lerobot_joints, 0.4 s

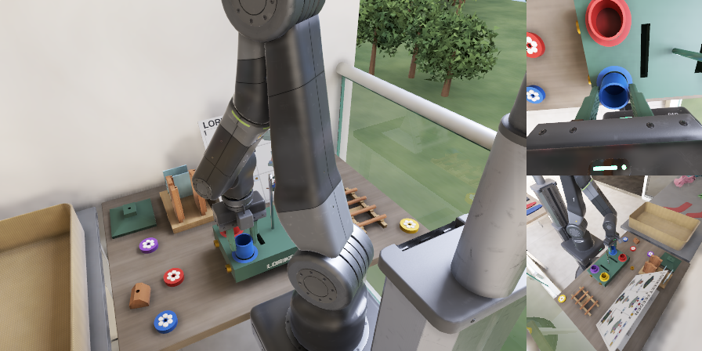R joints -33 19 128 0 33 34, 304 80 120, 0 0 -100, 0 -100 0, 43. Torso joints 470. Base. Camera -294 258 738, 76 -31 -57, -41 -91 -6
{"j1.pos": -33.1, "j2.pos": 19.2, "j3.pos": 128.1, "j4.pos": -0.5, "j5.pos": 32.6, "j6.pos": 33.7, "grip.pos": 39, "t1.pos": 470.5, "forward.pos": 0.0, "left.pos": 0.0, "turn_left.pos": 0.0}

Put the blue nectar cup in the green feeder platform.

{"j1.pos": -33.2, "j2.pos": 23.2, "j3.pos": 129.1, "j4.pos": -0.5, "j5.pos": 27.6, "j6.pos": 33.8, "grip.pos": 30, "t1.pos": 470.5, "forward.pos": -0.1, "left.pos": 0.1, "turn_left.pos": 0.0}
